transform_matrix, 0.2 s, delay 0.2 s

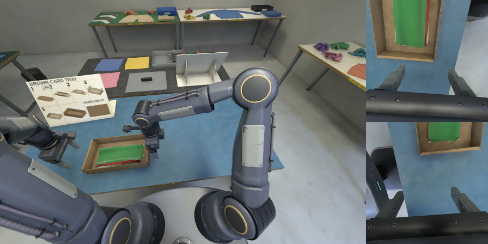R 346 76 197, 0 0 -100, 100 0 0, 94. L 353 455 178, 0 0 -100, -100 0 0, 85. Base. Camera 47 -8 736, 62 -8 -78, -13 -99 0
right matrix: 0.004 1.000 0.003 0.346 1.000 -0.004 -0.004 0.076 -0.004 0.003 -1.000 0.197; gripper: 0.094
left matrix: 0.005 -1.000 0.003 0.353 -1.000 -0.005 -0.001 0.455 0.001 -0.003 -1.000 0.178; gripper: 0.085
base: 0.000 0.000 0.000

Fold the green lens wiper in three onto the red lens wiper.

right matrix: 0.005 1.000 0.002 0.338 1.000 -0.005 -0.003 0.007 -0.003 0.002 -1.000 0.209; gripper: 0.103
left matrix: 0.005 -1.000 0.003 0.342 -1.000 -0.005 0.006 0.480 -0.006 -0.003 -1.000 0.193; gripper: 0.095
